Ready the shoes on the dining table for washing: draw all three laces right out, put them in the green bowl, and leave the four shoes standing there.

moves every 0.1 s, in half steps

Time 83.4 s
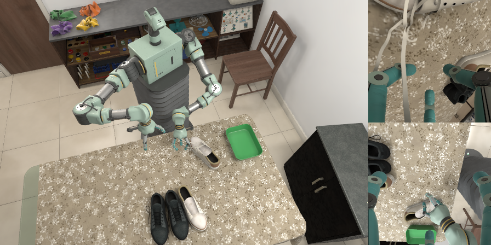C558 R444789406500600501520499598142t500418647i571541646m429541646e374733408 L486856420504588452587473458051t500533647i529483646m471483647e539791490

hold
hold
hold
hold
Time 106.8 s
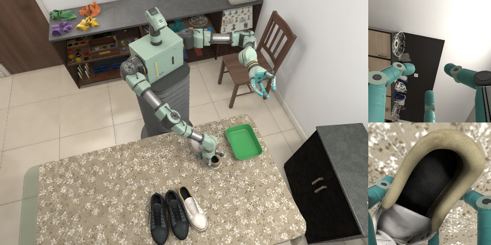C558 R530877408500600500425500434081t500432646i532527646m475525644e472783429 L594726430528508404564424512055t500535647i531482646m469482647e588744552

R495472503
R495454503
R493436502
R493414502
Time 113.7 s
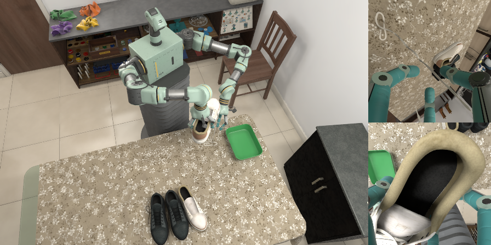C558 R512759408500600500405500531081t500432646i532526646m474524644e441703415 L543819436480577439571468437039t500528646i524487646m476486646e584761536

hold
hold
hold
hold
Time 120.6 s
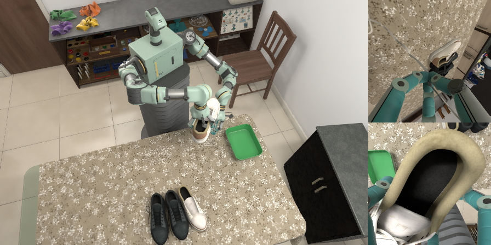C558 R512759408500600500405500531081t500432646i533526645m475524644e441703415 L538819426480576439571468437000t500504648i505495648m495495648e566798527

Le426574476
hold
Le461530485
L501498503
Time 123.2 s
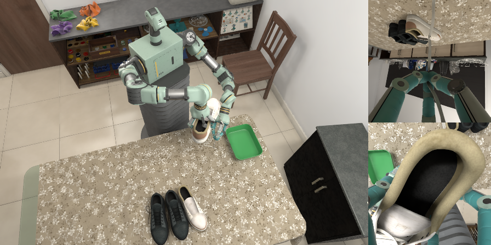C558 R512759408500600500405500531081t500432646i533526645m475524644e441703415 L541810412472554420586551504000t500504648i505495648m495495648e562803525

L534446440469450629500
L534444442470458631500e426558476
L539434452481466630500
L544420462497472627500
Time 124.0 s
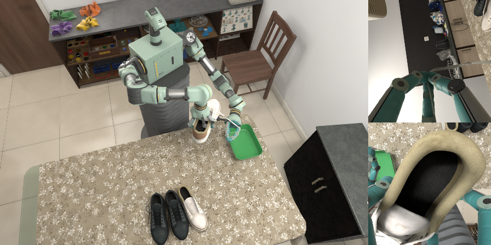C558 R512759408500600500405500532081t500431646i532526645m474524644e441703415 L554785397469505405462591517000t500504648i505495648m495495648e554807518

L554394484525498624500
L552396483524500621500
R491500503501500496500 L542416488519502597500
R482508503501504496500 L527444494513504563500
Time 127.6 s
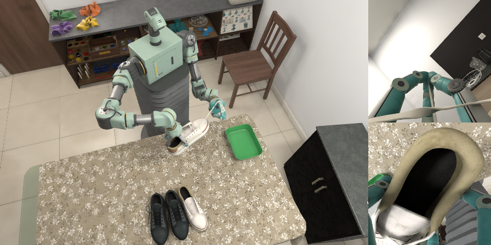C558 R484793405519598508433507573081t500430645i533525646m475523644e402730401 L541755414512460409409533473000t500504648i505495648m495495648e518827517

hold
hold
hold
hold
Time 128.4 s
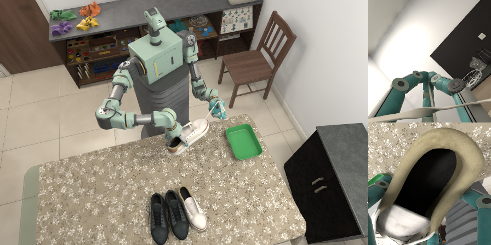C558 R484793405519598508433507573081t500430645i533525646m475523644e402730401 L541755414512460409409533473000t500504648i505495648m495495648e518827517

hold
hold
hold
hold
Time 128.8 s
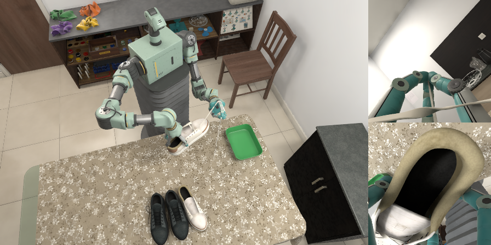C558 R484793405519598508433507573081t500430645i533525646m475523644e402730401 L541755414512460409409533473000t500504648i505495648m495495648e518827517

hold
hold
hold
hold
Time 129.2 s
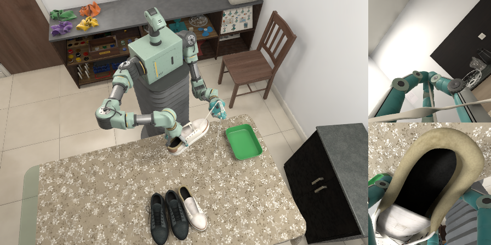C558 R484793405519598508433507573081t500430645i533525646m475523644e402730401 L541755414512460409409533473000t500504648i505495648m495495648e518827517

hold
hold
hold
hold
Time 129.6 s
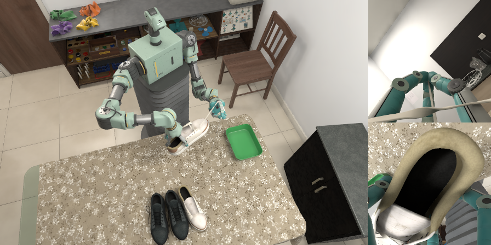C558 R484793405519598508433507573081t500430645i533525646m475523644e402730401 L541755414512460409409533473000t500504648i505495648m495495648e518827517

hold
hold
hold
hold
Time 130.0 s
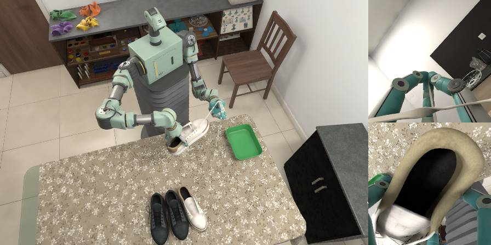C558 R484793405519598508433507573081t500430645i533525646m475523644e402730401 L541755414512460409409533473000t500504648i505495648m495495648e518827517

hold
hold
hold
hold
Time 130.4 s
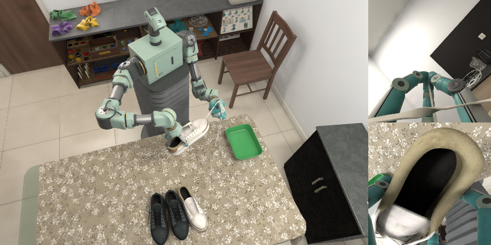C558 R484793405519598508433507573081t500430645i533525646m475523644e402730401 L541755414512460409409533473000t500504648i505495648m495495648e518827517

hold
hold
hold
hold
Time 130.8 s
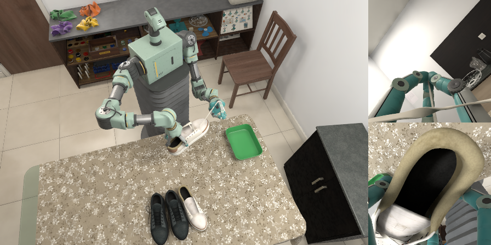C558 R484793405519598508433507573081t500430645i533525646m475523644e402730401 L541755414512460409409533473000t500504648i505495648m495495648e518827517

hold
hold
hold
hold
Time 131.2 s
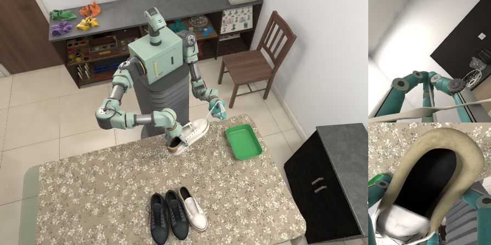C558 R484793405519598508433507573081t500430645i533525646m475523644e402730401 L541755414512460409409533473000t500504648i505495648m495495648e518827517

hold
hold
hold
hold
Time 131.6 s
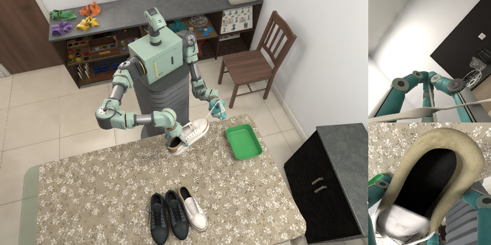C558 R484793405519598508433507573081t500430645i533525646m475523644e402730401 L541755414512460409409533473000t500504648i505495648m495495648e518827517

hold
hold
hold
Rm511474491
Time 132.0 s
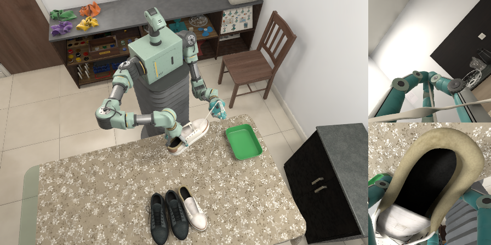C558 R484793405519598508433507573081t500430645i533525646m475523644e402730401 L541755414512460409409533473000t500504648i505495648m495495648e518827517

hold
R499494504500502500500 L506492506503500499500
R494492504 L515484511505500497500
R492492506499502502500 L525476514508500496500
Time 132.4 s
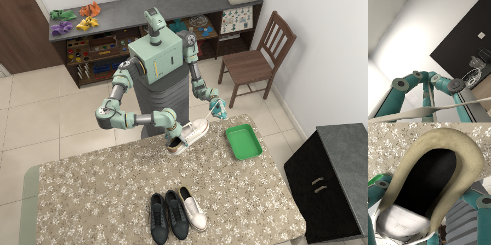C558 R483793405519598508433507574081t500430645i533525646m475523644e402730401 L542754414512461409410534473000t500504648i505495648m495495648e519826517

R490492505 L531472516508500496500
R489494503 L532470517508500496500
R487496500 L534470519508502496500
R487498500499502502500 L534470519510502495500
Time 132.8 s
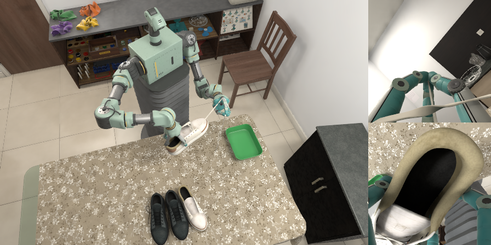C558 R482792405519598508433507574081t500430645i533525646m475523644e401730401 L546751416512464407411537475000t500504648i505495648m495495648e525824516

R487498500 L532470519510502495500
R487496500 L532468517510502495500
R487496500 L531468516508502494500
R488496498 L532466517508504494500
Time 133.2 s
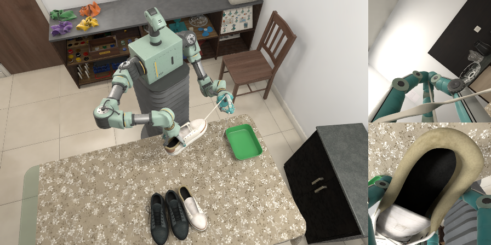C558 R480792405518598507433507574081t500430645i533525646m475523644e399729401 L550747417510468406411540476000t500504648i505495648m495495648e533821516

R488496498 L530468518508504496500
R488498498 L530468518508504496500
R487498500 L530468518508504496500
R485498499 L530466518508504494500
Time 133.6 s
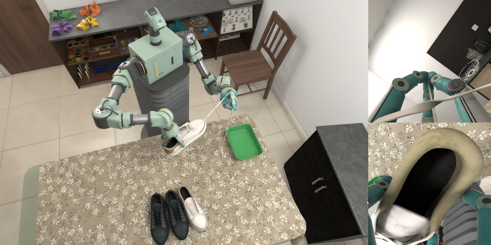C558 R479793404518598507433507574081t500430645i533525646m475523644e398730401 L555743419508471405412543479000t500504648i505495648m495495648e541817517

R485498499 L531466516508502496500
R485496499 L531466516508502496500
R487496500 L529466516506500496500
R486496498501500498500 L529466516
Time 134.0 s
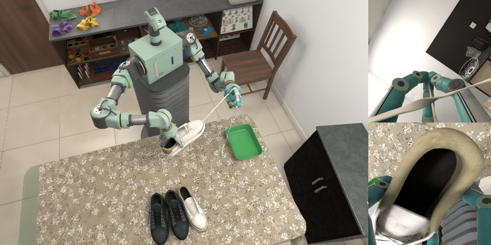C558 R476793403517598507433506574081t500430645i533525646m475523644e396730402 L559739421507475404413546481000t500504648i505495648m495495648e549812518

R486496498 L529464516503498497500
R486496498 L529464516503498497500
R485496499 L526464517504498495500
R485498499 L528462517504498495500
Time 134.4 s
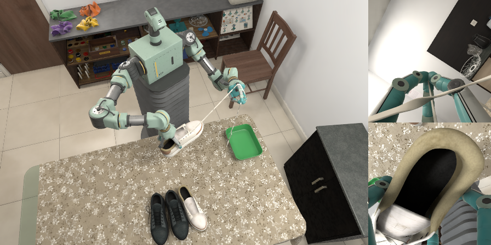C558 R474793402518598508433506574081t500430645i533525646m475523644e394731402 L564734423508476403414548481000t500504648i505495648m495495648e554807518

R485498499i490479495 L526462517504498495500
R484498499501500496500 L528462517503496497500
R484498499 L527462515503496497500
R482498498 L527460515503496497500
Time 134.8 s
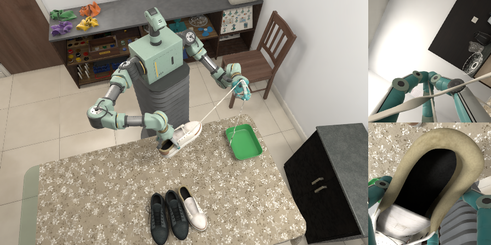C558 R472794402519598508433507574081t500430645i533525646m475523644e391731402 L568729425509478403416550481000t500504648i505495648m495495648e559802519

R482496498 L527458515504498495500
R482498496 L526458517504498495500
R482496496499500496500 L526458517504498495500
R482498496 L526456517504496495500
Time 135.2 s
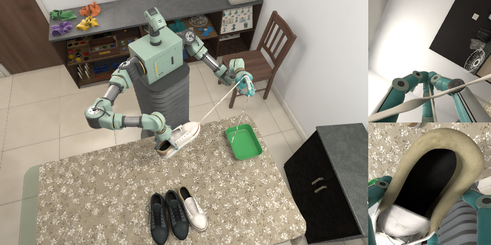C558 R470794401519598508433507574081t500430645i533525646m475523644e388732403 L572723426510479403417553481000t500504648i505495648m495495648e564796519

R480498498 L526456517
R480498498 L524454516502496494500
R478498497501500496500 L522454516502498494500
R478498495 L524452516504496495500
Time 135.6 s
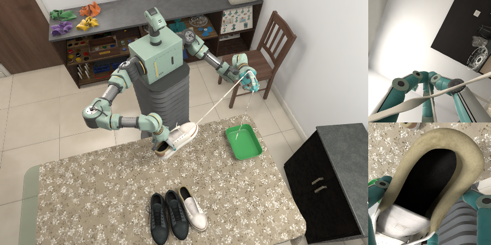C558 R467794400520598508433508574081t500430645i533525646m475523644e385733404 L575717428511480403419555480000t500504648i505495648m495495648e568790520

R478498495 L524452516504496495500
R478498495501500496500 L522450516504496495500
R477500495 L522450516504498495500
R474500496501500496500 L522448516504498495500
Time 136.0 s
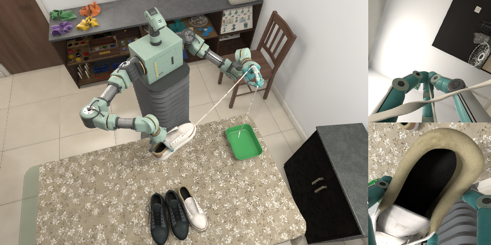C558 R464795398522597509433508574081t500430645i533525646m475523644e381735405 L579711429512482402421558480000t500504648i505495648m495495648e573783520

R474500496501498496500 L522446518504498495500
R474498496 L520446517504496495500e516450495
R474498496501498496500 L520444517504496495500e514448494
R473498493501500496500 L518442516504496495500e513450494
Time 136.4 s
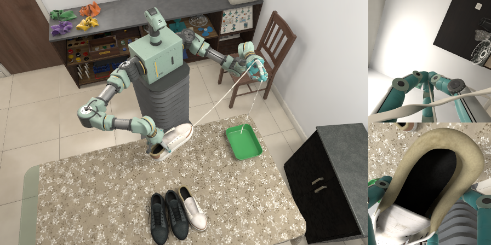C558 R459796397523597510433508574081t500430645i533525646m475523644e377736406 L582702431513484402423560480000t500504648i505495648m495495648e576775521

R471500493 L520442515504496495500
R471500493501500496500 L518440516504496495500
R469500492501500496500 L518438516504496495500
R467500491502500494500 L516434516504496493500
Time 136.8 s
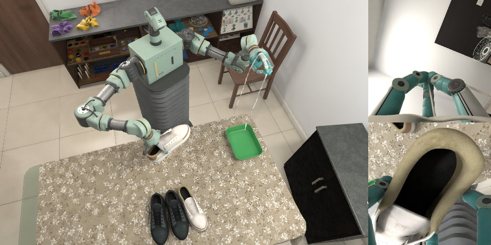C558 R455797395524597510433509574081t500430645i533525646m475523644e373737408 L585693433514486402425563480000t500504648i505495648m495495648e578766521

R465500493 L518430516506496494500
R461502492502500494500 L515424518506496494500
R459502489 L515420518506496494500
R456502488502498494500 L513414517506494494500
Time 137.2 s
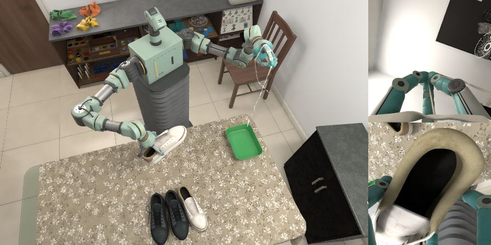C558 R450797394526596511433509574081t500430645i533525646m475523644e368739410 L587684434516488402427566480000t500504648i505495648m495495648e580755521

R452502487502498494500 L515408518507494492500
R448504485502498494500 L513400519507494492500
R442504483502500494500 L511394518507494492500
R438506482502500492500 L506388519509494492500
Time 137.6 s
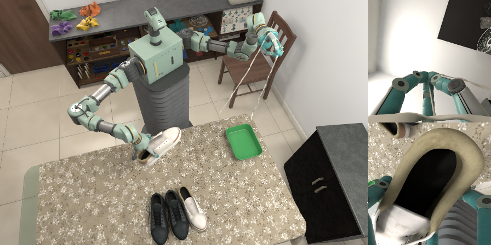C558 R442799391528595512433510573081t500430645i533525646m475523644e362741414 L590669436519491402431570481000t500504648i505495648m495495648e580741520

R435506481 L505382518509492490500e469380484
R435506481502498492500 L499380516509492490500
R435506481 L497380516509492492500
R438504482502498494500 L495390515509492492500
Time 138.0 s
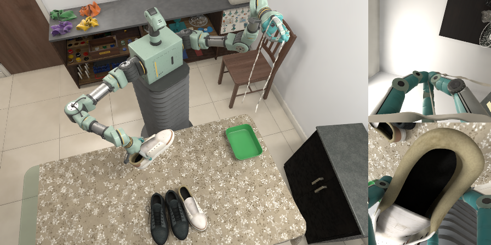C558 R432801387531594514433511573081t500430645i533525646m475523644e356744418 L590651438522496403435574482000t500504648i505495648m495495648e575722519

R446502485500500494500 L495404515
R456500488 L494420513506494496500
R465500493501500496500 L496434511503494497500
R476498496 L497454510503496497500
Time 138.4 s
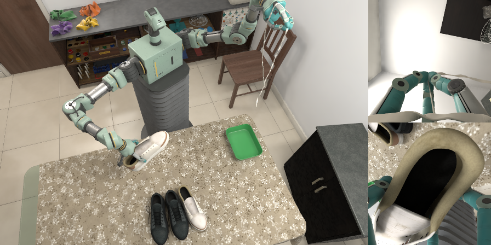C558 R425802385533593514433513573081t500430645i533525646m475523644e352746422 L589639439525498403437576483000t500504648i505495648m495495648e568708518

R485498499
R494496500 L500488506
hold
hold
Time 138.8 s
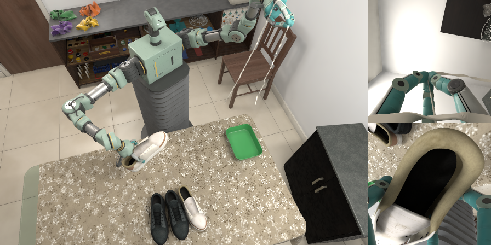C558 R424802384533593514433512573081t500430645i533525646m475523644e351746422 L589637439525499403438577483000t500504648i505495648m495495648e566704518

hold
hold
hold
R501494504
